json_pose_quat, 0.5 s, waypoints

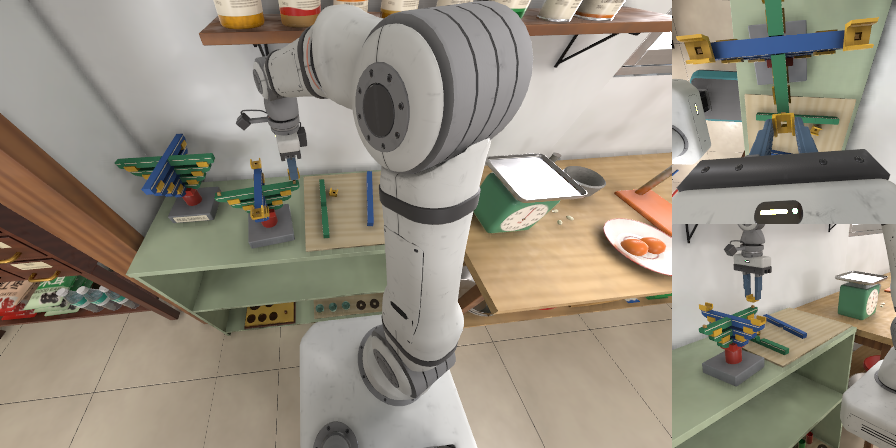R 501 205 224, 1 0 -100, 99 14 1, 29. Base. Camera -1 142 610, 62 -7 -78, -11 -99 0
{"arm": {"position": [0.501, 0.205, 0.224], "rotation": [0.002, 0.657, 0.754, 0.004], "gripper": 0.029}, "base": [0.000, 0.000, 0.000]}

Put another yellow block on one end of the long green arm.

{"arm": {"position": [0.501, 0.206, 0.210], "rotation": [0.002, 0.656, 0.754, 0.004], "gripper": 0.000}}
